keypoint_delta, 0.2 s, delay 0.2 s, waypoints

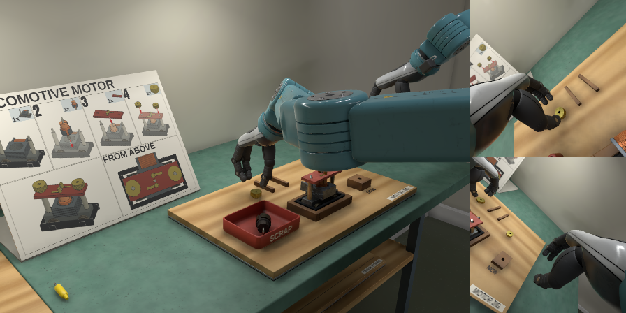R 356 302 1033, 0 100 0, -69 0 73, 42, tips 15 18 124, 24 76 126, 7 75 125. L 49 409 926, 0 100 0, 69 0 -72, 35, tips 16 -23 124, 24 -73 125, 7 -73 125. Base. Camera 472, 0 36 93, 100 -1 0

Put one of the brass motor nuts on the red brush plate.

R501501499496500505501499497t500500500i500500500m500500500 L505524498495500503501500497t499503500i500501501m500500501 B500500500
